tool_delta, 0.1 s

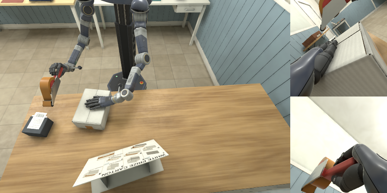R -581 749 646, 4 -6 -100, 0 -100 6, 16, tips 14 28 124, 21 58 126, 4 60 125, -13 53 122, -27 55 110. L -292 899 492, -47 88 -6, 87 47 14, 29, tips 51 -105 74, 27 -146 94, 4 -153 101, -18 -145 97, -40 -124 84. Base. Camera 1745, 3 84 54, 100 -3 0

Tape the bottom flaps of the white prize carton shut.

R523523509512500500485t504534486i498476488m500491496r500500500l500500500 L502507511499499500499t501501500i500500499m499501502r499503503l500500500 B500500500
